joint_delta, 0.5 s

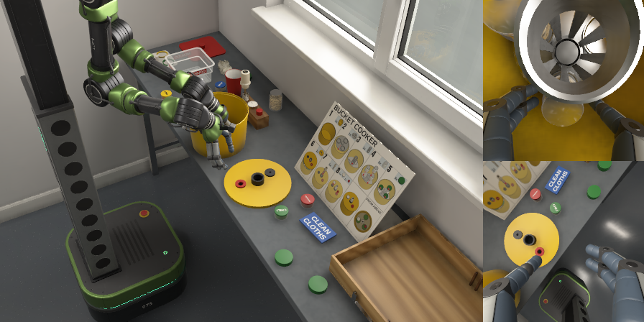R joints 62 -18 121 44 -93 75, 312 -469 1042, 25 -27 -93, -75 -66 -1, 66, tips 0 -42 146, 12 41 147, -12 41 147. L joints -54 17 57 -25 -39 -141, 412 -191 874, 0 0 -100, 86 -50 0, 73, tips 0 46 145, 12 -45 147, -12 -45 147. Torso joints 837. Base. Camera -222 -1565 2152, 35 65 -68, 88 -48 -1

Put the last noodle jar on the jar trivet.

R500499501500500500499t500500500i500500500m500500500 L506433700488401545501t500500500i500499500m500499500 B500500500
